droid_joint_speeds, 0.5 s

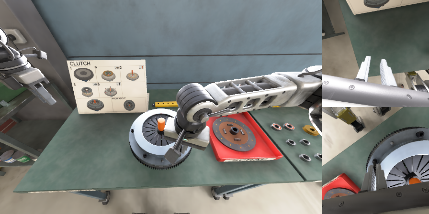R joints 87 30 -92 132 -95 89 -60, 276 -67 143, 0 0 -100, 31 95 0, 5. L joints 84 74 -70 95 -90 104 1, 419 419 233, 0 0 -100, -34 -94 1, 24. Torso joints 470. Base. Head 0 45. Camera 121 0 496, 71 0 -71, 0 -100 0

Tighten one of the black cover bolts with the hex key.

[0.04, 0.00, 0.00, 0.00, 0.04, 0.00, 0.13, 1.00, 0.02, -0.01, 0.01, -0.01, 0.01, 0.03, 0.00, 0.78, -0.010, 0.000, 0.000, 0.000, 0.00, 0.00]
